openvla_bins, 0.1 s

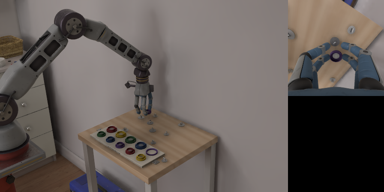R 0 68 1774, 5 91 41, 35 -41 85, 26, tips 18 -22 146, 18 21 145, -18 24 146, -18 -25 146. Base. Camera 1634, -5 -91 -41

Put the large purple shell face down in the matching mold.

129 133 111 128 132 130 53 128 128 128 128 128 128 128 128 128 128 128 128 128 128 128
